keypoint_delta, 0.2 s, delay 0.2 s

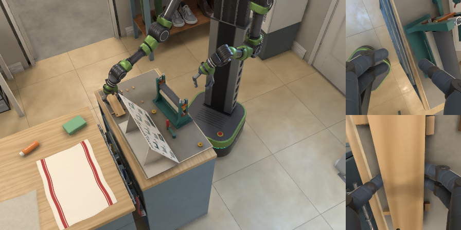R -412 1678 1430, 0 100 0, 88 0 47, 52, tips 0 -35 145, 12 34 147, -12 34 146. L 134 1459 1348, -21 96 -19, -97 -22 -6, 44, tips 0 31 146, 12 -30 147, -12 -30 146. Base. Camera 2571, -2 79 62, 100 2 0

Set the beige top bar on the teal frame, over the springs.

R506470503514499508486500493t500528491i500478495m500478495 L500500500496499500505501500t500501500i500500500m500500500 B500500500
